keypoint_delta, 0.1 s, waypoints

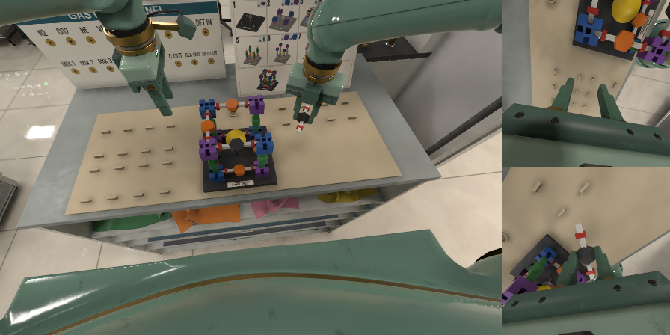R 134 379 355, -1 100 -1, 93 0 -37, 28. L -185 307 331, 1 100 1, 14 1 -99, 41. Base. Camera 1390, 0 88 48, 100 0 0

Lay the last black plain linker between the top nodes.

R470476488524500485473500510 L455507487503499500503500500 B500500500
